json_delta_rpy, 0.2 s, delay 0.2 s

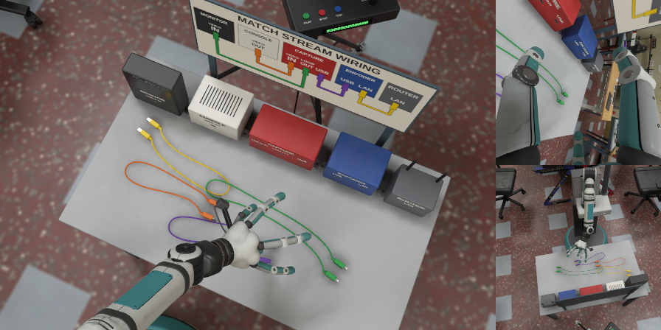R 605 -205 209, 64 -53 -56, -39 -85 35, 158, tips 0 -90 147, 86 -28 147, 53 73 147, -53 73 147, -85 -28 147. Base. Camera 388 -238 1403, 27 13 -95, 43 -91 0

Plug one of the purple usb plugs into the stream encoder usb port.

{"arm": {"position": {"x": -1.5, "y": 1.6, "z": -9.4}, "rotation": {"roll": 5.2, "pitch": -4.5, "yaw": -10.7}}}
